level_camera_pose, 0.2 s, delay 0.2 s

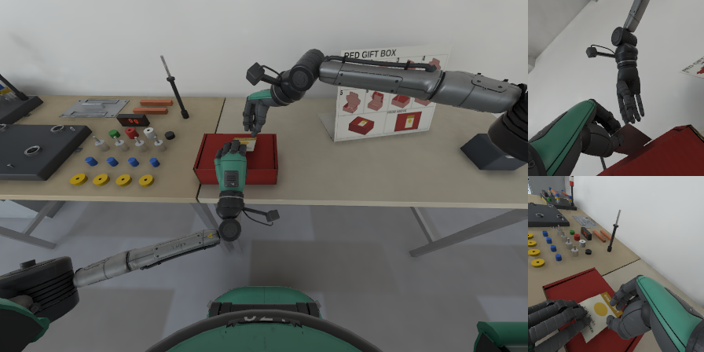R -36 326 415, -28 94 -17, -50 0 87, 16, tips 15 31 124, 21 62 126, 4 62 125, -12 62 122, -28 65 110. L -62 356 364, 1 28 96, 0 96 -28, 0, tips 15 -41 124, 21 -52 125, 5 -52 124, -13 -50 120, -28 -50 110. Base. Head 0 45. Camera 1277, 0 80 60, 100 0 0
R491581354472594483450500587016t500500500i500500500m500500500r500500500l500500500 L484589341501528596500596472000t500500500i500500500m500500500r500500500l500500500 B500500500 E500500

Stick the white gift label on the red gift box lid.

R484588354471595484451500587017t500499500 L485589341501528596500596472000t501490496i499507497m500504498l500499500
